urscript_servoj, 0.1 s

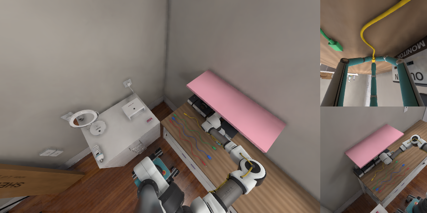R joints 100 15 -123 89 76 -103 94, 649 -222 775, 8 -74 -67, 93 -18 31, 13, tips 0 -13 199, 10 7 199, -11 7 200. Torso joints 254. Base. Camera 130 44 1758, 30 36 -88, 76 -65 0
servoj([1.7417, 0.2585, -2.1435, 1.5502, 1.3200, -1.7993, 1.6417])
rq_move(235)
set_thumb([0.000, -0.013, 0.199])
set_index([0.010, 0.007, 0.199])
set_middle([-0.011, 0.007, 0.200])
set_torso([0.254])
set_base([0.000, 0.000, 0.0000])

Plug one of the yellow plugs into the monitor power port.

servoj([1.7412, 0.2587, -2.1436, 1.5502, 1.3198, -1.7982, 1.6415])
set_thumb([0.000, -0.012, 0.198])
set_index([0.013, 0.006, 0.200])
set_base([0.000, 0.000, -0.0001])
